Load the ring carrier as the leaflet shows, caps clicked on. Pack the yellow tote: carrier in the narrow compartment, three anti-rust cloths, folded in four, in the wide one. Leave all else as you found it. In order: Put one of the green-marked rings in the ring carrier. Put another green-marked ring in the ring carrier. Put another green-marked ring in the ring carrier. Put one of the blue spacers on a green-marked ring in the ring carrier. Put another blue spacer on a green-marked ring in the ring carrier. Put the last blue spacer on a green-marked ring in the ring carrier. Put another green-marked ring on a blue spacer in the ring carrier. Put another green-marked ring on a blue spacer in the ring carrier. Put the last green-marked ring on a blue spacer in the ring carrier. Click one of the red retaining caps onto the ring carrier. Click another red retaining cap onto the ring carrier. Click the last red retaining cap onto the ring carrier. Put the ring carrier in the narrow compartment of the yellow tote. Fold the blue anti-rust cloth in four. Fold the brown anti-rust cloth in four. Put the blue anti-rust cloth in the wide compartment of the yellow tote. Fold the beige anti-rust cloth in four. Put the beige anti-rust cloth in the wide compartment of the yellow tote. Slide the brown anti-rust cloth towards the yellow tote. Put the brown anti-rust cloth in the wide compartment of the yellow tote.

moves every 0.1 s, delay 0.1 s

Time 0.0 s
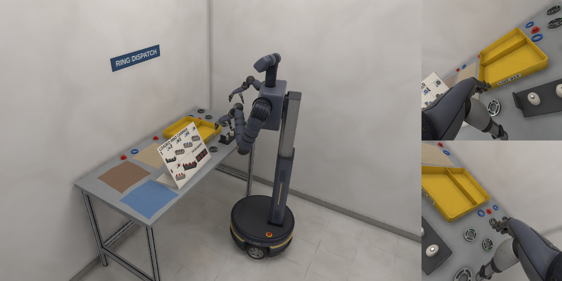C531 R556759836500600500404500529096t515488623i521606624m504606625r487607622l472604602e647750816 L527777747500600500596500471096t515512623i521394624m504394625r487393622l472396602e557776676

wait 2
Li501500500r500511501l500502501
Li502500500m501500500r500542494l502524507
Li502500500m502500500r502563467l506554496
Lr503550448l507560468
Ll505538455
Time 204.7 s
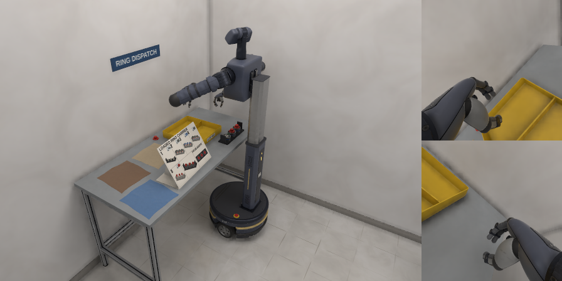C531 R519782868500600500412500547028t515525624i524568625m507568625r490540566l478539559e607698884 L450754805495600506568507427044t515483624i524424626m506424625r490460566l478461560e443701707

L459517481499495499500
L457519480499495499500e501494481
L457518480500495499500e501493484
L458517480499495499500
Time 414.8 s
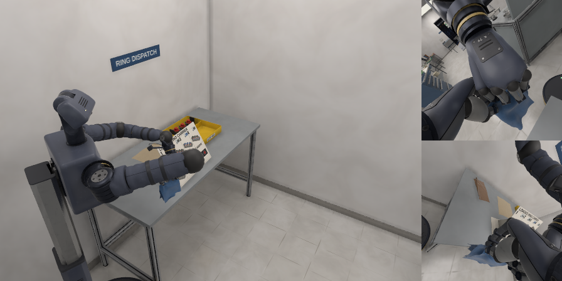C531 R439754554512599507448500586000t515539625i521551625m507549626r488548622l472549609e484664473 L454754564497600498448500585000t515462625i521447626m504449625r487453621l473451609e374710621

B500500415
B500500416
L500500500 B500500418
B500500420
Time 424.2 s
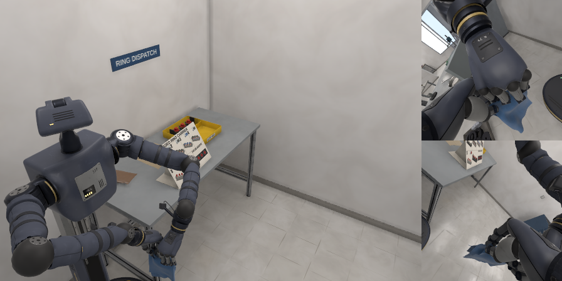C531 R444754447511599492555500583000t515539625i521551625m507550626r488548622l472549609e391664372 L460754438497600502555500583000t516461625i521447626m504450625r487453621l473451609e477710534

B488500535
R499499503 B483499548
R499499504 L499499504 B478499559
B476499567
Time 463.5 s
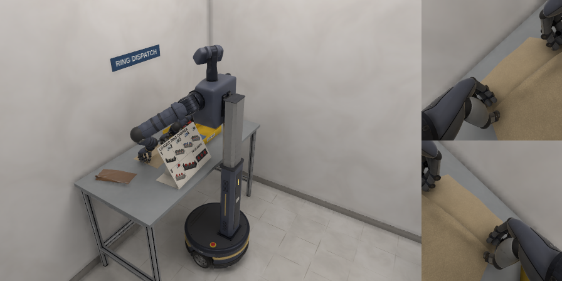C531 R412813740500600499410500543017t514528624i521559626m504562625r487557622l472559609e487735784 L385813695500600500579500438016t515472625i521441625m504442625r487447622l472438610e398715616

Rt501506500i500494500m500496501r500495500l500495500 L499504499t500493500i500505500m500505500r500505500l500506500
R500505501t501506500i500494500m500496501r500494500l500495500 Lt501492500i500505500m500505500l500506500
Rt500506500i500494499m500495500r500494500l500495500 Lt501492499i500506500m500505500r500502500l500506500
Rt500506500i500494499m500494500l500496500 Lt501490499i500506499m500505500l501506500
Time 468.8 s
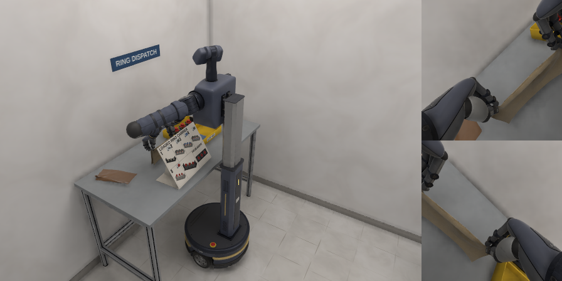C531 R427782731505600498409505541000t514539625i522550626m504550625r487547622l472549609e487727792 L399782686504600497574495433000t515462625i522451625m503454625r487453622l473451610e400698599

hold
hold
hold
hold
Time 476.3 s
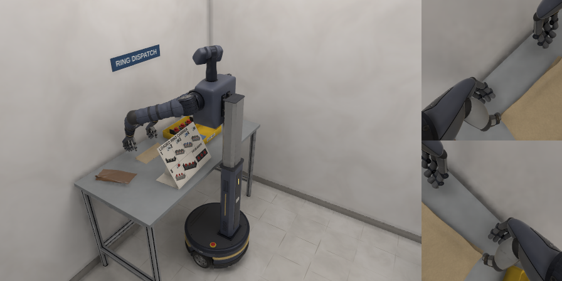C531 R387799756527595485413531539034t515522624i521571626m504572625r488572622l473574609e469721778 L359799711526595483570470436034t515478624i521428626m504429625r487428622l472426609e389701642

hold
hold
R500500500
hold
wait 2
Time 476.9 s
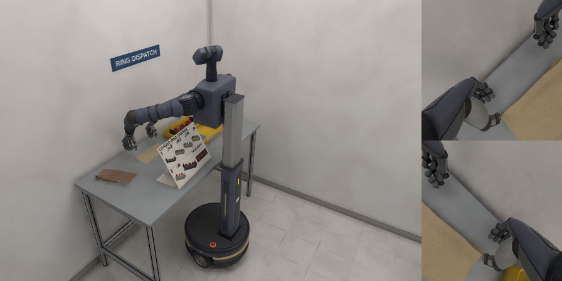C531 R387798756527595485413531539034t515522624i521571626m504572625r488572622l473574609e469721779 L358798711526595483570470436034t515478624i521428626m504429625r487428622l472426609e389700641

R502500499500499501500t500491500i500509500m500508500r500509500l500508500 L501499500500502500500t500508500i500492500m500491500r500492500l500492500
R503499497500497501500m500509500 L502499500500504501500t500509500r500491500
R506499495500493502500l500507500 L502499500501506501500i500493500l500493500
R508498493500490502500 L503498500502509501500
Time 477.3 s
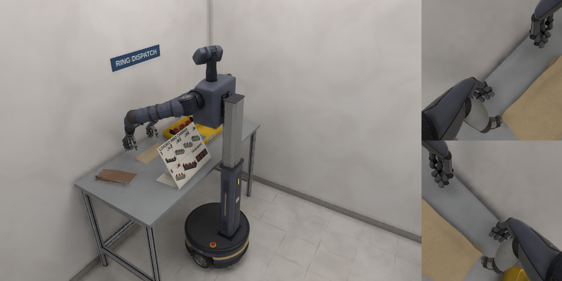C531 R388798755527595485412530536049t515515624i521579626m504579625r488579622l473581609e470721780 L359798711525595482568470433049t515485624i521421626m504421625r487421622l472419609e388700641

R510499491501487503500 L505498500503513502500m500499500
R511498488500485504500 L506498501503515502500
R513498488500484504500 L505498500503516502500
R514497488500483504500 L505498501503517502500
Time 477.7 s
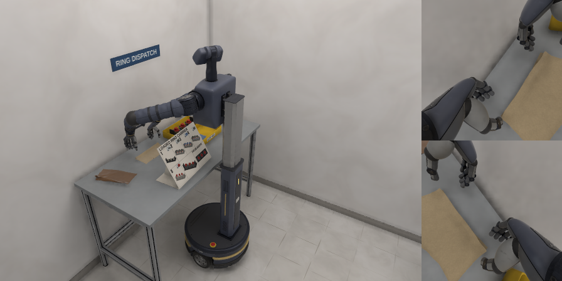C531 R392797751524597491405525517052t515513624i521580626m504581625r488580622l473583609e474721784 L361797711519597482554474420052t515487624i521420626m504420625r487419622l472417609e389700638

R514498487500483504500 L506498501503518502500
R514498487500483503500e508497510 L506497500504517502500
R514498487501483503500e507496509 L506497500504517502500
R513497487501483504500e507497508 L505498500503517502500
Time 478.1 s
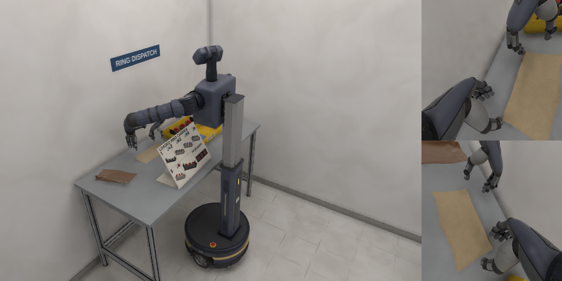C531 R398796746520598498402520493052t515513624i521580626m504581625r488580622l473583609e478721789 L363796712511598483532481407052t515487624i521420626m504420625r487419622l472417609e389702635

R513498487500483504500e508498508 L505498500503517502500
R513498488500483504500e507497508 L506498500504517502500
R512498487500483504500 L507499502504517502500
R510499486500483504500 L507500503503517502500
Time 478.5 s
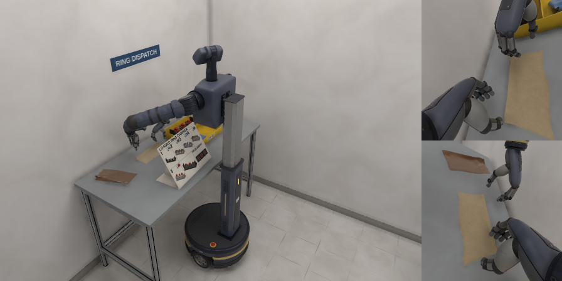C531 R404796741513599503406514468052t515513624i521580626m504581625r488580622l473583609e481720792 L365795712504599486508486401052t515487624i521420626m504420625r487419622l472417609e390704632

R506501483500483504500 L509501506503517501500
R502503481501483505500 L511502509503517500500
R497505479501483505500 L513505513503517499500
R494507477501483505500 L515507515503517498500e503512516
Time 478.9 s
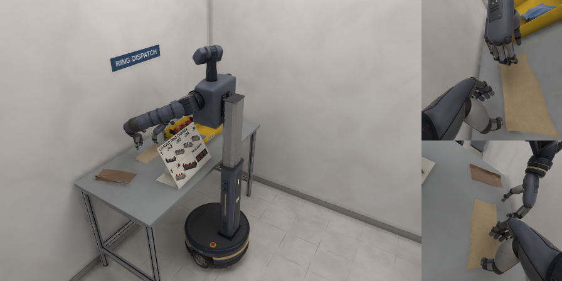C531 R405796733505600507417508445052t515513624i521580626m504581625r488580622l473583609e481720793 L369796715499600490483490402052t515487624i521420626m504420625r487419622l472417609e391708633

R492507476501483506500 L516508517503516497500e504512519
R491507476501484506500 L516508518503516498500e505513521
R491508477500485505500 L515508517503515498500e506513521
R492509480500486505500 L514509514503513498500e505512521
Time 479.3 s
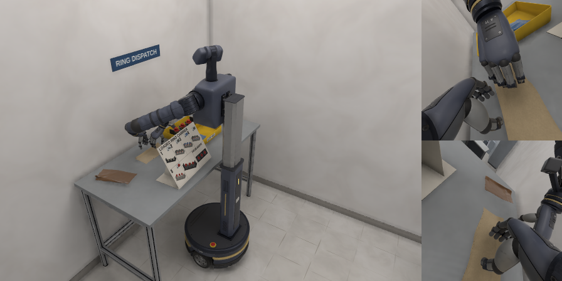C531 R401799723495600508432503426052t515513624i521580626m504581625r488580622l473583609e475720787 L375799723501600495459496409052t515487624i521420626m504420625r487419622l472417609e393714641

R493511485501489504500 L512512511502511498500e507511518
R494513489501492503500 L510513508501508499500
R496515494500495502500 L507515504500505499500
R497515498 L504515501500502500500
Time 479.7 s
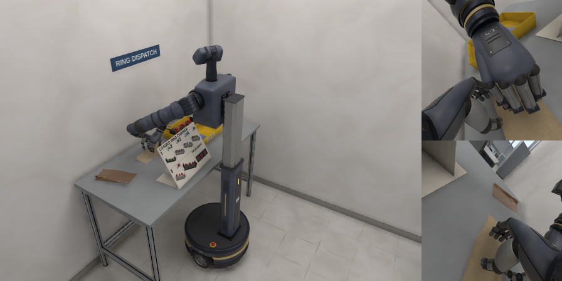C531 R398805717489599508444500417052t515513624i521580626m504581625r488580622l473583609e471722780 L380805727503600497446499416052t515487624i521420626m504420625r487419622l472417609e396719649

R498514500 L503514499
R498511500 L502511499
R499508501 L501508499
R499505501 L501505499
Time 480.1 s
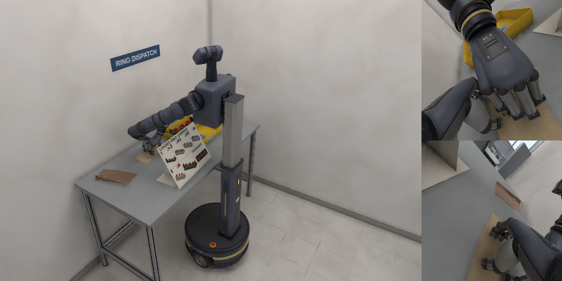C531 R397810717488599507445500417052t515513624i521580626m504581625r488580622l473583609e471725776 L381810727503600497446499416052t515487624i521420626m504420625r487419622l472417609e398722651

hold
hold
L500500500
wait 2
R500501500 L500501500
R500503500 L500502500
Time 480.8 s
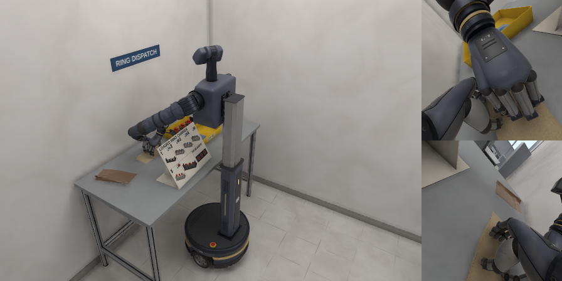C531 R397811717488599507445500417052t515513624i521580626m504581625r488580622l473583609e471726776 L381811727503600497446499416052t515487624i521420626m504420625r487419622l472417609e399723652

R500503500 L501502500
R500503500 L500502500
R499503501 L500502500
R499503501
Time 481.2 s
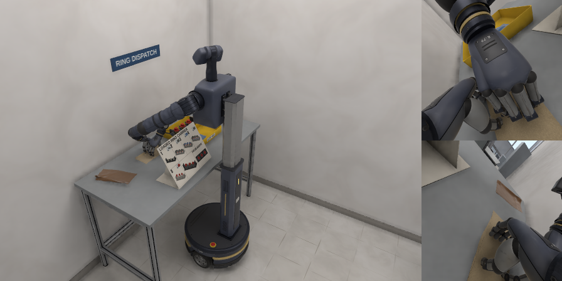C531 R397812717488599507445500417052t515513624i521580626m504581625r488580622l473583609e471727775 L382812727503600497446499416052t515487624i521420626m504420625r487419622l472417609e399724652

R500503501 L500501500
R501504500 L500502500
L500503500
R500504501
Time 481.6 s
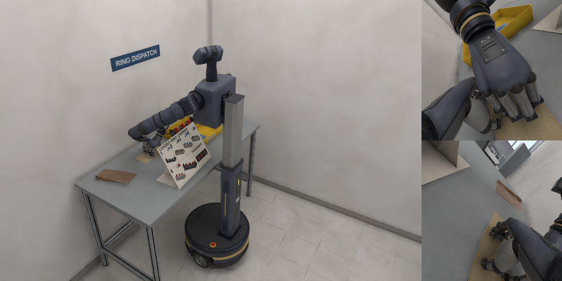C531 R397813717488599507445499417052t515513624i521580625m504581625r488580622l473583609e471727774 L382813727503600497446499416052t515487624i521420626m504420625r487419622l472417609e399724653

L500502499
L500503499
Ri501501500
hold
Ri501502500 Lm500499501
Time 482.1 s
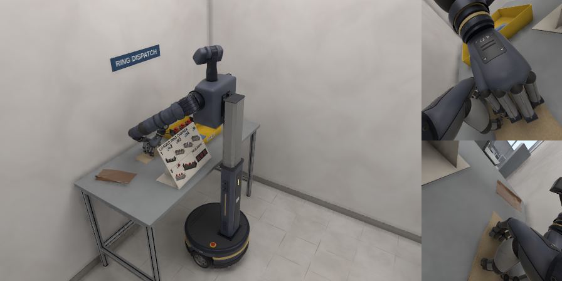C531 R397813717488599507445499417052t515513624i521580625m504581625r488580622l473583609e471727774 L382813727503600498446500416052t515487624i521420626m504420625r487419622l472417609e400724653

hold
Rt500505500i500497500m500496500r500496500l500497500 Lt500495500i500504500m500503501r500504500l500504500
Ri500496500m500495500r500495500l500496500 Li500505500m500504501r500505500l500505500
R501505501t500505500i500495500r500495500l500496500 L499504499t500495500i500505500m500505500r500505500l500505500
Rt500505500m500495500r500495500l500496500 L499504499t500496500i500506500m500505500r500505500l500505500
Ri500495500m500495500r500495500l500496500 Lt500496500i500506500m500505500r500505500l500505500
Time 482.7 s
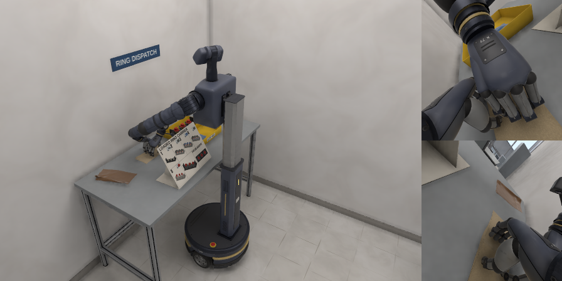C531 R397813717488599507445499417046t514516624i521578625m504576625r488576622l473579609e471727774 L382813727503600498446500416043t515482624i521424626m504424625r487424622l472422609e400725653

Rt501504500r500495500l500496500 Li500506500r500505500l500505500
Rt501504500i500496500m500496500r500495500l500496500 Lt500496500i500506500m500504501r500505500l500505500
Rt501504500i500496500m500496500r500495500l500496500 Lt500496500i500506500m500504501r500505500l500505500
Rt501504500i500496500m500496500r500495500l500495500 L499504499t500496500i500506500m500504501r500505500l500505500
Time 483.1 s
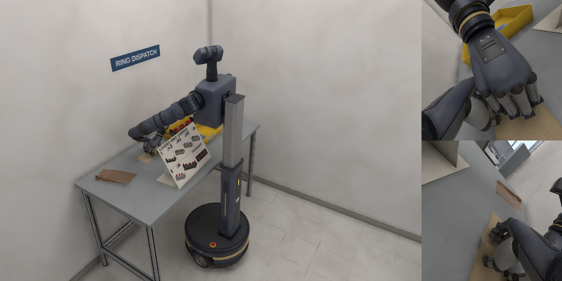C531 R397813717488599507445499417038t514520624i521574625m504571625r488570622l472574609e471728774 L382813727503600498446500416034t515479624i521431626m504429625r487430622l472428609e400725653

Rt501504500i500496500m500496500r500495500l500495500 Lt500496500i500507499m500504500r500505500l500505500
Rt501505500i500496500m500496500r500495500l500495500 Lt500496500i500507499m500504500r500505500l500505500
Ri500496500m500496500r500495500l500495500 Lt500496500i500506500m500504501r500505500l500505500
Rt501505500m500496500r500495500l500494500 Lt500495500i500504500m500503501r500506500l500506500
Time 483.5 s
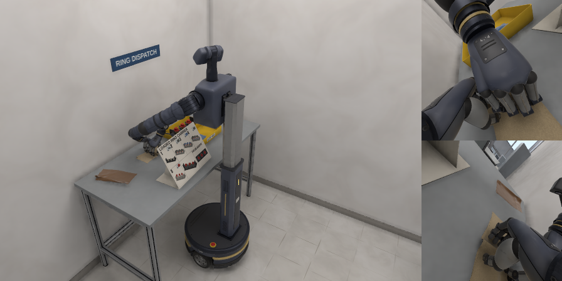C531 R397813717488599507445499417030t514523624i521571625m504566625r488563622l472568609e471727774 L382813727503600498446500416023t515474624i521439625m504435624r487437622l472435609e400725653

Rt501505500i500496500m500496500r500495500l500494500 Lt500495500i500505500m500504501r500506500l501506500
Rt501505500m500495500r500495500l500494500 Lt499495500i500505500m500504501r500506500l501506500
Rt500505500i500497500m500495500r500495500l500494500 Lt499494500i500505500m500504501r500506500l500506500
Rt500505500i500497500m500495500r500495500l500494500 Lt500494500i500506500m500504501r500506500l500505500
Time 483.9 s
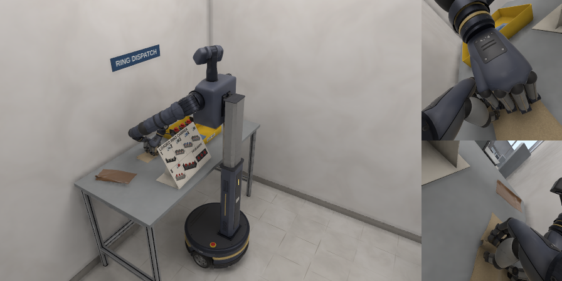C531 R397813717488599507445499417020t515528624i521567625m504560625r488557622l472561610e471727774 L382813727503600498446500416013t515470625i521444626m504441625r487444622l473442609e400724653

Rt501505500i501497500m500495500r500495500l501494500 Lt500493499i500506499m500505500r500506500l500505500
Rt501505500i501497501m500495500r500495500l501494500 Lt500492499i500507498m500505500r500506500l500505500
Rt501506500i500497501m500495500r500495500l500494500 L499504499t500497499m500505500
Rt501506500i500496501m500494500 Lm500505500
